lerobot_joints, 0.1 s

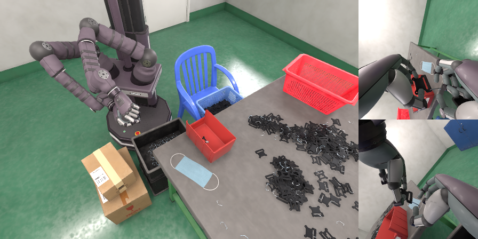R joints -3 53 21 119 149 53 -115, 494 256 863, 0 100 -8, 100 0 0, 11, tips 16 22 122, 16 61 123, 7 35 80, -9 32 70, -22 32 63. L joints -81 72 -87 118 -1 34 27, 506 276 898, -25 57 -79, -87 -48 -7, 18, tips 15 -17 122, 15 -65 123, 7 -36 71, -9 -34 62, -23 -33 56. Torso joints 352. Camera 1063 580 1649, -60 -11 -79, -18 98 0
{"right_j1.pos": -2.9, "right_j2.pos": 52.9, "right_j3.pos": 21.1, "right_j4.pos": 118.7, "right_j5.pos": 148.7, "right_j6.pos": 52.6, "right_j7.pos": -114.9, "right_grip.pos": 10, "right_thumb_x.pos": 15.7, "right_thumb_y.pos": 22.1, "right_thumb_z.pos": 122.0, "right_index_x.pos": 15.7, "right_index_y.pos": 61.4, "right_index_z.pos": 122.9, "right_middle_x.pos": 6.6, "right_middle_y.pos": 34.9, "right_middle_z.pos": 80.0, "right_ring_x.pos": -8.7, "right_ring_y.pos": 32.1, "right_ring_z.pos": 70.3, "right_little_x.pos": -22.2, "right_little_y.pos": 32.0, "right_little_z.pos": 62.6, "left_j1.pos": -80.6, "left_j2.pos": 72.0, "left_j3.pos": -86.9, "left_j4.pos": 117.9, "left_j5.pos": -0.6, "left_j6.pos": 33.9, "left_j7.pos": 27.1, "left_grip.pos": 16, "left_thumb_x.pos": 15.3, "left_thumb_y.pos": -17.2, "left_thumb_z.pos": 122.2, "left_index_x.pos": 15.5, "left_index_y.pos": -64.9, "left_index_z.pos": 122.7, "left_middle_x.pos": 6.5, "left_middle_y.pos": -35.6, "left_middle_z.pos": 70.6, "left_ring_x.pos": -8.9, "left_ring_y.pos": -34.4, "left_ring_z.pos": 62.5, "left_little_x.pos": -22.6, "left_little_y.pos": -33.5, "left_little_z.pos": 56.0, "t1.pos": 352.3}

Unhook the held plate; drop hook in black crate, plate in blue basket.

{"right_j1.pos": -3.7, "right_j2.pos": 53.5, "right_j3.pos": 20.9, "right_j4.pos": 118.2, "right_j5.pos": 149.5, "right_j6.pos": 52.8, "right_j7.pos": -115.4, "right_grip.pos": 10, "right_thumb_x.pos": 16.4, "right_thumb_y.pos": 22.2, "right_thumb_z.pos": 121.5, "right_index_x.pos": 15.1, "right_index_y.pos": 61.4, "right_index_z.pos": 122.9, "right_middle_x.pos": 6.5, "right_middle_y.pos": 34.8, "right_middle_z.pos": 80.1, "right_ring_x.pos": -8.7, "right_ring_y.pos": 32.1, "right_ring_z.pos": 69.7, "right_little_x.pos": -22.2, "right_little_y.pos": 32.0, "right_little_z.pos": 62.7, "left_j1.pos": -80.6, "left_j2.pos": 72.0, "left_j3.pos": -86.9, "left_j4.pos": 117.9, "left_j5.pos": -0.6, "left_j6.pos": 34.0, "left_j7.pos": 27.1, "left_grip.pos": 3, "left_thumb_x.pos": 15.6, "left_thumb_y.pos": -20.2, "left_thumb_z.pos": 121.3, "left_index_x.pos": 16.4, "left_index_y.pos": -61.8, "left_index_z.pos": 121.5, "left_middle_x.pos": 6.5, "left_middle_y.pos": -35.8, "left_middle_z.pos": 70.2, "left_ring_x.pos": -9.0, "left_ring_y.pos": -34.8, "left_ring_z.pos": 62.3, "left_little_x.pos": -22.7, "left_little_y.pos": -34.3, "left_little_z.pos": 55.4, "t1.pos": 352.3}
